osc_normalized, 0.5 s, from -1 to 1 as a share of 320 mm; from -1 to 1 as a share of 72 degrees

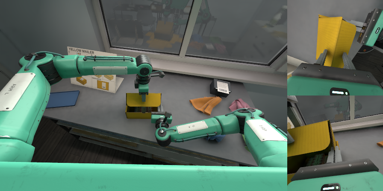R 524 -93 114, 99 -1 -15, -2 -100 -1, 2. L 540 8 187, 2 -1 -100, -100 -3 -2, 53. Base. Head 1 50. Camera 132 1 677, 64 1 -77, 2 -100 0

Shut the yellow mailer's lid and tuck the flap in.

[0.000, 0.000, 0.000, 0.000, 0.000, 0.000, 1.00, 0.025, 0.002, -0.019, 0.001, -0.206, 0.001, 0.44, 0.000, 0.000, 0.000, 0.000, 0.000]
